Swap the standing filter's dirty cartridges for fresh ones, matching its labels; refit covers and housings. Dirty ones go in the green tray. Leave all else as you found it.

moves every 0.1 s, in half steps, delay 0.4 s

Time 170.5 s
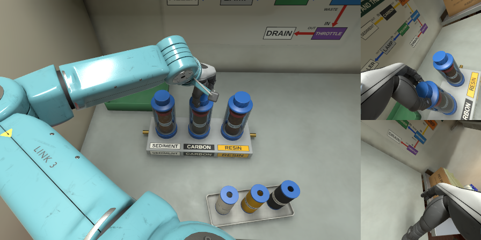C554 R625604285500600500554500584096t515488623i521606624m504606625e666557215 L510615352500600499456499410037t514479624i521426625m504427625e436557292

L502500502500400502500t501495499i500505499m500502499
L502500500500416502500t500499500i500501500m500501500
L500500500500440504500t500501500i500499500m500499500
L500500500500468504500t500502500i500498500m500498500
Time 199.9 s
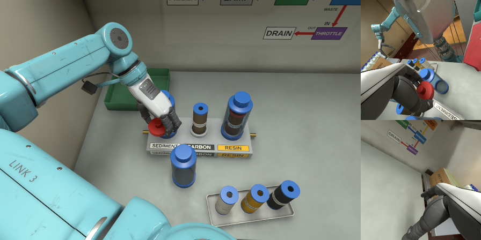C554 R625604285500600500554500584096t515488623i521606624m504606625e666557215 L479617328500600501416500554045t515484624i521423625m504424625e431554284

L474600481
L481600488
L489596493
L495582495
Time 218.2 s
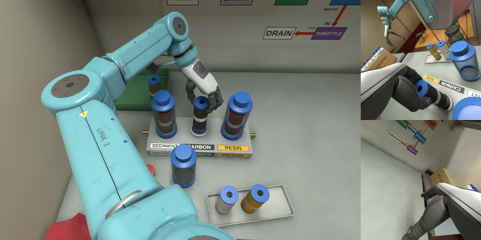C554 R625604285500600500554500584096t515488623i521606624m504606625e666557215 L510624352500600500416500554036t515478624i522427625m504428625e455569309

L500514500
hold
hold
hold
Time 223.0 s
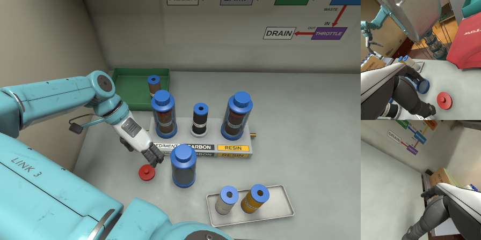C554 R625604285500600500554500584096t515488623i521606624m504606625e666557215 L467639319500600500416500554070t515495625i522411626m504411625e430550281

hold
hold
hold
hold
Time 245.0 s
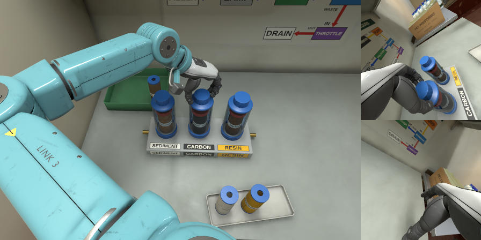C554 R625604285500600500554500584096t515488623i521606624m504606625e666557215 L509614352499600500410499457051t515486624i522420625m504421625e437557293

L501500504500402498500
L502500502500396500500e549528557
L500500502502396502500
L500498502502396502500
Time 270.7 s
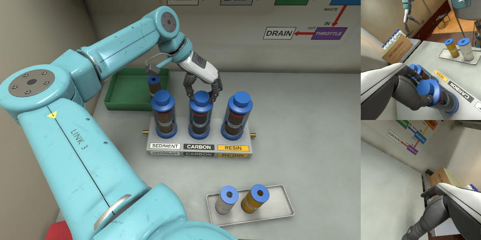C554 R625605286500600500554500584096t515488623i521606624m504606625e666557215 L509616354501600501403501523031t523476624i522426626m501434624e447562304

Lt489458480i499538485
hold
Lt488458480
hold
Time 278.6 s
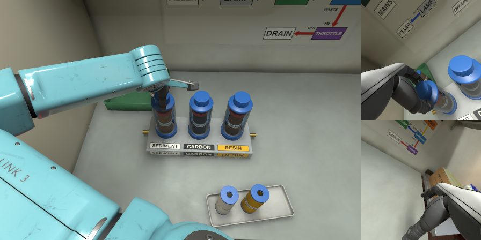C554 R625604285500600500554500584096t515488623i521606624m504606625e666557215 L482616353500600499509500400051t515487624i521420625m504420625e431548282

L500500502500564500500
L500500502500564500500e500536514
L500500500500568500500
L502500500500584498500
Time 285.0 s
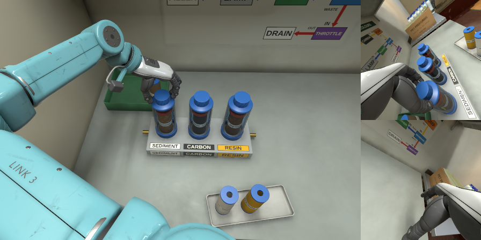C554 R625604285500600500554500584096t515488623i521606624m504606625e666557215 L481615354499600500403499476051t515486624i521420625m504420625e431554284

L500502500500612502500t500499500i500501500
L500500500500600502500t500495500i500505500m500504500
L500500500500584504500
L498500500501556504500t500495500i500505500m500504500e530492520
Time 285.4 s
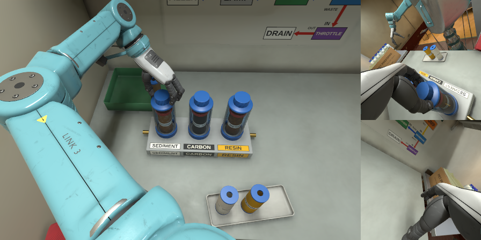C554 R625604285500600500554500584096t515488623i521606624m504606625e666557215 L482615354501600500411501545051t515486624i521420625m504420625e444561301

L498500500502526502500t500501500i500504500m500504501
L500500500500490502500t499500500i500501500m500499501
L500502500500456502500t500488498i499507498m500502499
L498502500500424500500t502473493i499517496m500508497
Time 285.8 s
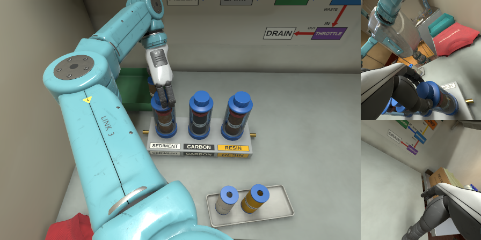C554 R625605285500600500554500584096t515488623i521606624m504606625e666557215 L482615354501600500463501593044t515483624i521424626m504423625e458563312

L498500500500402500500t504465489i499522494m500512497
L498500498500392500500t505469490i499521494m500508498
L500498498500388500500t505472492i499520495
L500498498500388498500t505476494i499516496m500505499
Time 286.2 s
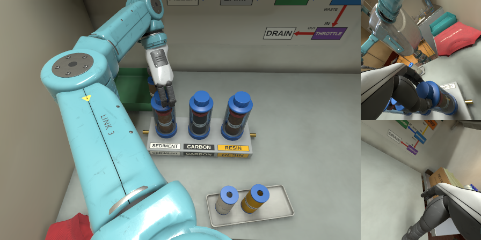C554 R625605285500600500554500584096t515488623i521606624m504606625e666557215 L482615354500600500460500592040t514481624i521427625m504425625e458561312

L500500498500388498500t504481496i500513497m500504499
L500500498500390500500t504486497i500510498m500502499e440476418
L500500498500396500500t504490499i500507499m500501500
L500500498502404498500t504494499i499505499m500500501
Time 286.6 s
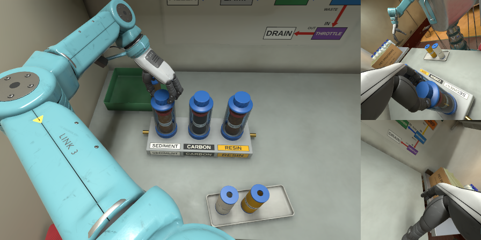C554 R625604285500600500554500584096t515488623i521606624m504606625e666557215 L482615354499600500408499539036t513479624i521428625m504429624e443560300

L500500498502416498500t503493499
L500500498500424500500t503492499i499507499m500501500e486480468
L502500498500426500500t503491499i500509499m500502499
L502500498500426500500t503489498i500510498m500503498
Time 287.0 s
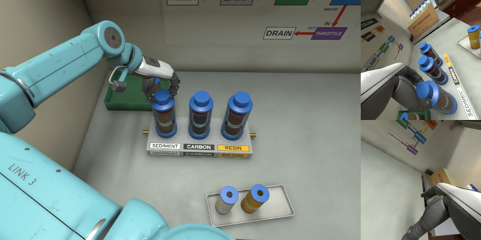C554 R625604285500600500554500584096t515488623i521606624m504606625e666557215 L482615354499600499411499454037t514480624i522427625m504428625e431555284

L502500496500426500500m500502499e500508502
L502500498500420500500
L502500498502408500500t503489498i499511498m500503499
L502500500502398502500t504487498m500504499
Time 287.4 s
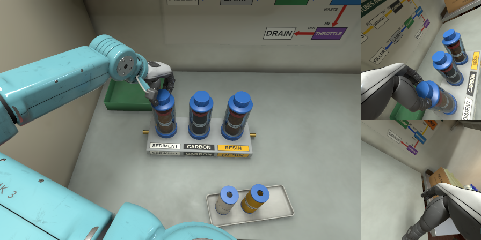C554 R625604285500600500554500584096t515488623i521606624m504606625e666557215 L481615354500600499450499413037t514480624i521427626m504427625e428550277

L502500500500390502500i499512498
L502500500500394502500t502492499i500508499m500502500
L502500500502410502500t500498500i500502500m501500500
L502498500502432502500t499500500i500499500m500499500
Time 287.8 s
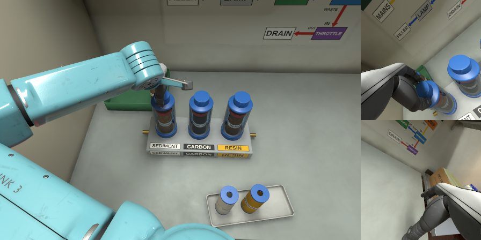C554 R625604285500600500554500584096t515488623i521606624m504606625e666557215 L481615354501600499511499401037t514479624i521427625m504427625e429552280

L502500500500462502500t500501500i500498500m500498500
L502500500500494502500t501502500i500498500m500498500
L500500500500532500500t501502500i500497500m500497500
L498500500500562500500t501505500i500495500m500495500
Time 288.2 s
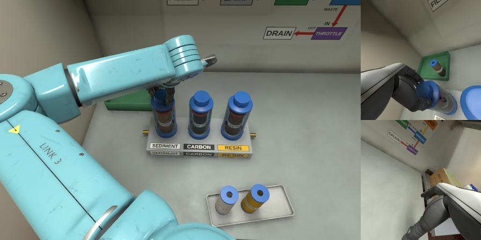C554 R625604285500600500554500584096t515488623i521606624m504606625e666557215 L482614354501600500573500431038t514480624i521426626m504427625e438558294

L498500500500588500500i500496500
L500500498500604500500e449474423
L500498498500610500500
L500500500500606500500
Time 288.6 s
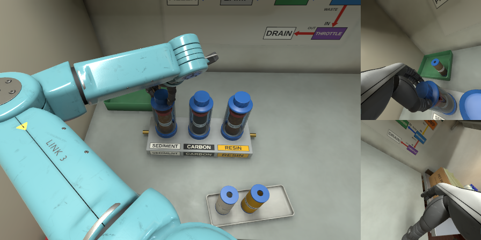C554 R625604285500600500554500584096t515488623i521606624m504606625e666557215 L482615354500600500569500427044t514482624i521423626m504424625e439558296

L500500500500592498500
L500498502500580498500
L498498502500574498500
L498500502500574500500
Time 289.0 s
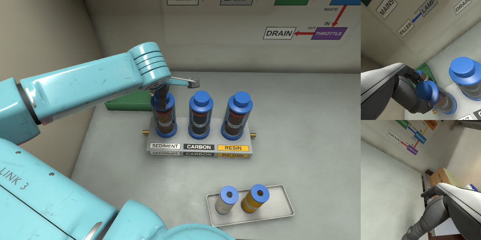C554 R625604285500600500554500584096t515488623i521606624m504606625e666557215 L482615353499600499501499400051t515486624i521420626m504420625e430553282

L498500502502574500500
L500500500500578500500
L502500500500588500500
L504500500500598500500
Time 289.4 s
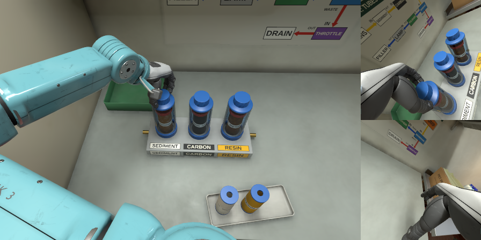C554 R625604285500600500554500584096t515488623i521606624m504606625e666557215 L482614353500600499445499417051t515486624i521420626m504420625e428550276

L502500500500606500500
L502500500500610500500
L502500500500612500500
L502500500500612500500
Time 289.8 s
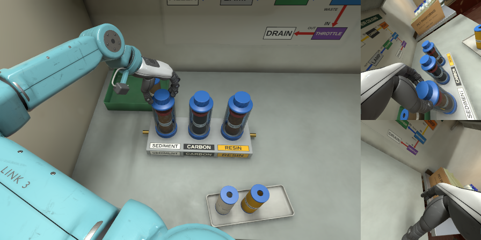C554 R625604285500600500554500584096t515488623i521606624m504606625e666557215 L481615354499600499407499463051t515486624i521420626m504420625e430553282

L500502498500612502500e580516572
L500502498500610502500t500496500i500503500m500502500
L500498500500596502500t500494500i500505500m500504500
L498500500500576504500t500494500i500505500m500504500
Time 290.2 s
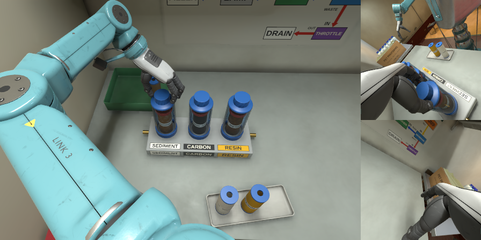C554 R625604285500600500554500584096t515488623i521606624m504606625e666557215 L482614354500600500405500532051t515486624i521420626m504420625e441559298

L498500502501546504500t501500500i500506500m500504501e525492513
Lt500501500m500504501
Lt500492499i500505499m500501500
Lt501479496i499512497m500504498
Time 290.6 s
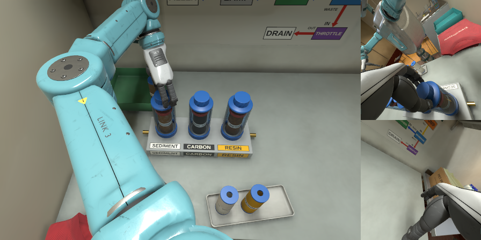C554 R625604285500600500554500584096t515488623i521606624m504606625e666557215 L482614354501600499460501592044t515483625i521423626m504423625e457562311

Lt502470492i499518495m500507497
Lt502475493i499516496m500505498
L500500498500488500500t502478495m500506499
L500500498500462500500t502481496i499513497m500505499
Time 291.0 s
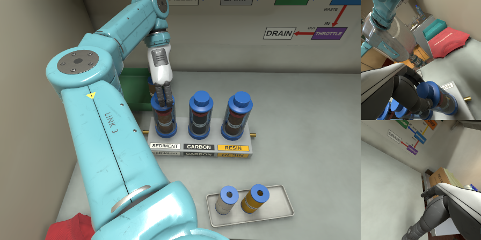C554 R625604285500600500554500584096t515488623i521606624m504606625e666557215 L482614354500600500473500596039t515481624i521428625m504427625e460561313

L500500498500434500500t502484497i499511498m500503500
L500502498500408500500t502488498i500509499m500502500
L500502500500394498500t502491499i500507499m500501500
L500500500500388498500t502493499i500505499m501500500
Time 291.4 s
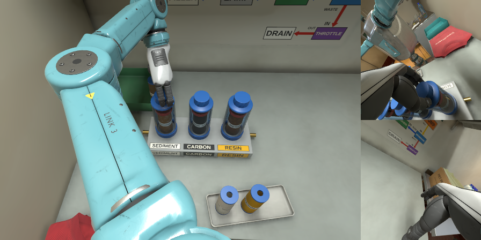C554 R625604285500600500554500584096t515488623i521606624m504606625e666557215 L482614354500600500467500594036t514479624i521428625m504428625e459561312

L500502500500388500500t503494499i499504499m500499500
L498502500500388500500t503495499i499503499
L498500500500390498500i499504499e436476415
L500502498500396498500t502491499i500507499m500502500
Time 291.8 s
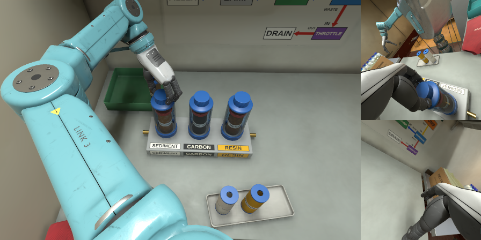C554 R625604285500600500554500584096t515488623i521606624m504606625e666557215 L482614354499600500415499552037t514480625i522428626m504428625e448561305

L500502498502402498500t502487498i500511498m500504499
L500500498502412500500t503483497i500513498m500504499e474480448
L500500498500420500500t503484497i499512498
L500502500500424498500t503486497i499510498
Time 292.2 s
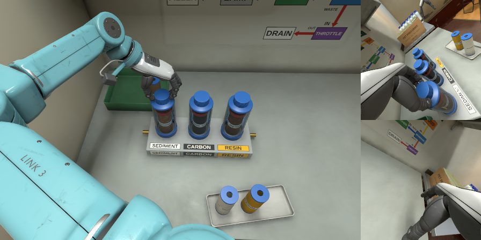C554 R625605285500600500554500584096t515488623i521606624m504606625e666557215 L482614354499600499403499474038t515480624i521427625m504427625e434556288

L500502498500426500500t503489498i499509498m501503499
L502502498500428500500t503491499i499507499m501502500
L502502498500424500500t503493499i500507499e504514513
L502502498500410500500m500502499
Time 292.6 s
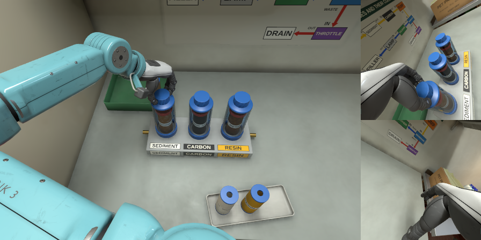C554 R625604285500600500554500584096t515488623i521606624m504606625e666557215 L482614354500600499437499422036t514479624i521427626m504428625e428552278

L502502500502398502500t503494499i500506499
L502500500502392502500m500502499
L500500500500392502500t502496499i499505499
L500500500500406502500t501498500i500502500m500501500
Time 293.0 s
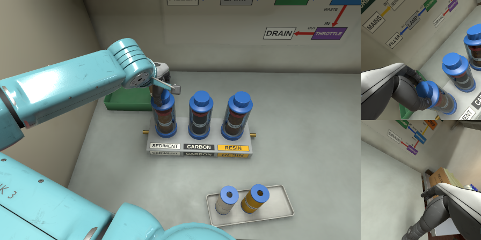C554 R625604285500600500554500584096t515488623i521606624m504606625e666557215 L482614354501600499488499401037t514479624i521426626m504427625e428551277

L502500500500426502500t499500500i500499500m500499500
L502500500500456502500t500501500i500498500m500498500
L500500500500488502500t500501500i500498500m500498500
L500500500500524500500t501502500i500497500m500497500
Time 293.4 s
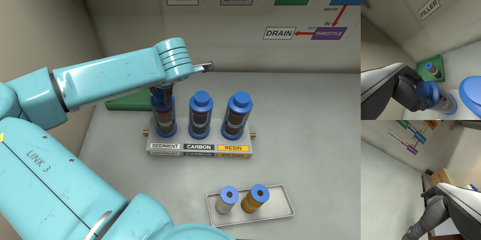C554 R625604285500600500554500584096t515488623i521606624m504606625e666557215 L482614354501600500561500420038t515480624i521427626m504427625e435556290

L498500500498556500500t501505500i500494500m500495500
L498500498498584500500i500496500
L500500498500602500500
L500500498500610500500e453476422
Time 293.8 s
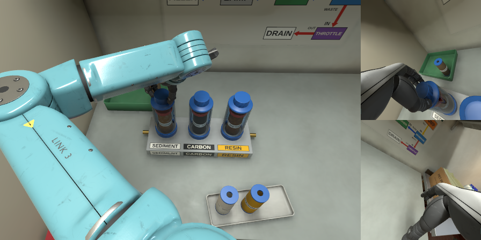C554 R625604285500600500554500584096t515488623i521606624m504606625e666557215 L482614354500600501577500437042t514482624i522424626m504425625e441559298

L500500498500608500500
L500500502500596498500
L498500502500582498500
L498500502500574498500
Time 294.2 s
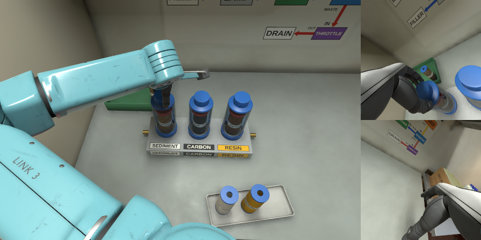C554 R625604285500600500554500584096t515488623i521606624m504606625e666557215 L482614353500600499525499403051t515486624i522420626m504420625e432554286

L500498502502574498500
L500500502502574500500
L500500502500576500500
L500500500500586500500
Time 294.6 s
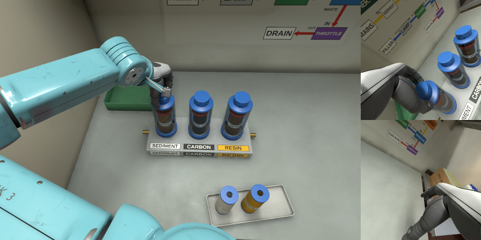C554 R625604285500600500554500584096t515488623i521606624m504606625e666557215 L482614353500600499459499409051t515486624i522420626m504420625e428551277

L502500498500596500500
L502500500500604500500
L502500500500610500500
L502500500500612500500
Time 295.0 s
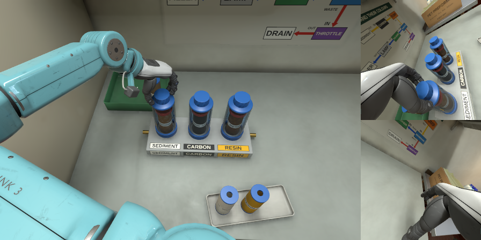C554 R625604285500600500554500584096t515488623i521606624m504606625e666557215 L481614354500600499422499438051t515486624i522420626m504420625e429552279

L502500500500612500500
L500500500500612502500
L500502498500612504500t500498500i499502500m500501500e581508564
L500500500500600504500t500494500i499505500m500505500
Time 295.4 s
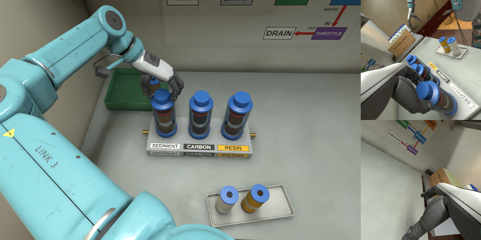C554 R625604285500600500554500584096t515488623i521606624m504606625e666557215 L482614354500600500402500518051t515486624i522420626m504420625e437557293

L500498500500582502500i500505500
L498502500500552502500t500495500i500506500m500505500e528494518
L498502500502522502500t500499500i500502499m500499500
L500500500502486502500t501488498i500508498m500502499
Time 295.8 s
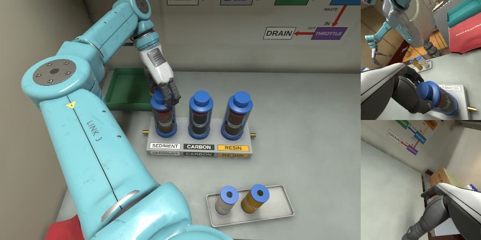C554 R625604285500600500554500584096t515488623i521606624m504606625e666557215 L482614354501600500445501584049t515485624i521421626m504421625e453561308

L500500500500452502500t502477494i500514496m500506498
L500500500500422500500t503468490i499519495m500510497
L500500498500402500500t504471491m500507498
L500500498500390500500t504472492i499519495m500507499
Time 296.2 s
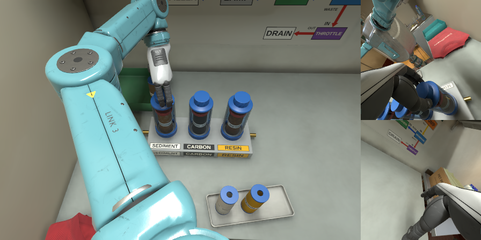C554 R625604285500600500554500584096t515488623i521606624m504606625e666557215 L482614354500600500472500596041t515482624i521426625m504425625e460560313

L500500498500388500500t504475493i499517496m501506499
L500500498500388498500t503478495i499515497m501505499
L500500498500386498500t503482496i499512498m500503499
L500500498500390498500t503486498i499509499m500502500
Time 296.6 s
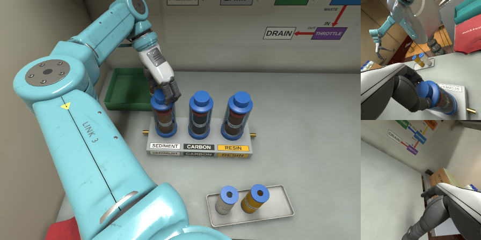C554 R625604285500600500554500584096t515488623i521606624m504606625e666557215 L482614354499600500430500572036t514479624i521428625m504428624e451561307

L500500498500398500500t503490498i500507499m500501500e455484428
L500500498500406500500t503492499i500506499m500501500
L500502500502414498500t503494499i500505499m500501500
L500500498502420500500t503493499i499506499
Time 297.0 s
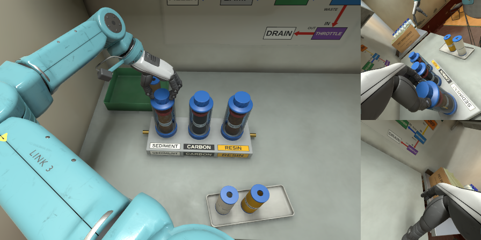C554 R625604285500600500554500584096t515488623i521606624m504606625e666557215 L482614354499600499401499487036t514479624i521427625m504428624e435557291

L502500498500422500500t502491499i499507499
L502502498500422500500t502489498i499509498m500503499
L502502498500424500500t503488498
L502500498500416500500e506516519
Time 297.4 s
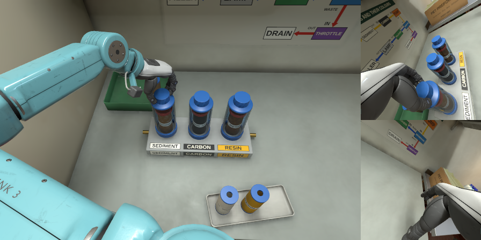C554 R625604285500600500554500584096t515488623i521606624m504606625e666557215 L481614354500600499430499428037t515480624i522427625m504427625e428553278

L502500500500404500500i500510498
L502500500502394500500t503488497
L502500500502390502500
L502500500500398502500t501494499i499505499m500502499
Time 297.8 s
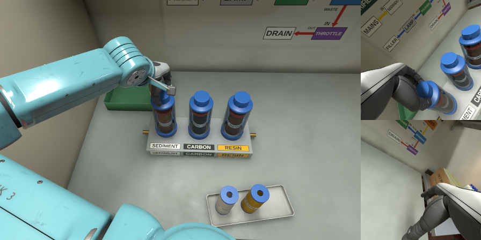C554 R625604285500600500554500584096t515488623i521606624m504606625e666557215 L482614354500600499472499404037t514479624i521427625m504427625e428551277

L502500500500414502500t500500501i499500500m499500500
L500500500500442502500t500501500i500499500m500499500
L500500500500472502500t500501500i500498500m500498500
Lt501502500i500498500m500497500
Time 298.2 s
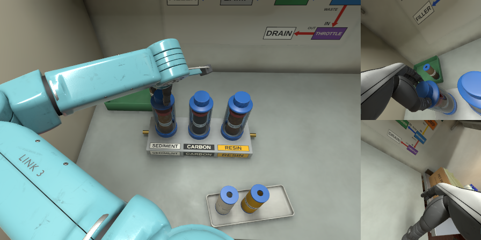C554 R625605285500600500554500584096t515488623i521606624m504606625e666557215 L482614354501600500553500415037t515479624i522427625m504427625e434555288

Lt501502500i500497500m500497500
L500500500t501505500i500496500m500496500
Lm501496501
hold
